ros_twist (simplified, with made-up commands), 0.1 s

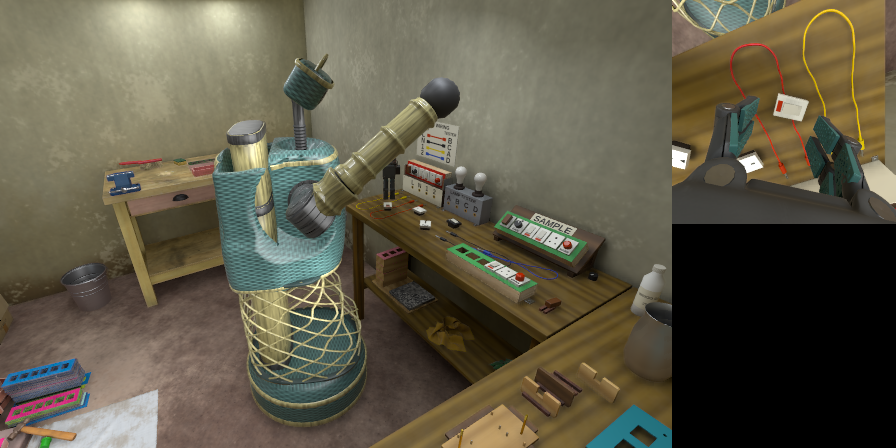R 430 263 831, 5 6 -100, 21 98 7, 72. Base. Camera 87 -1261 1444, 5 89 -44, 100 -8 -4

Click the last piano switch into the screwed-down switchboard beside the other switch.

twist: {linear: {x: -0.017, y: 0.038, z: -0.028}, angular: {x: -0.17, y: 0.17, z: 0.11}}
gripper: {position: 0.072}
cmd_vel: {linear: {x: 0.000, y: 0.000}, angular: {z: 0.00}}
